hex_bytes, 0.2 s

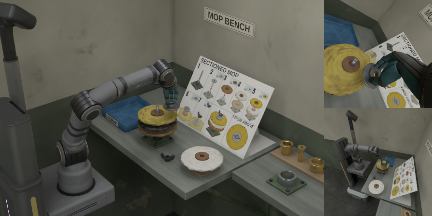R 18 989 1862, 0 100 0, 38 0 93, 28, tips 13 18 104, 18 58 105, 3 60 105. Base. Camera 1180, -1 48 88, 100 2 0

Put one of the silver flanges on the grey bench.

5F07DD8D9800800800D42800800800800800800800800800800800800
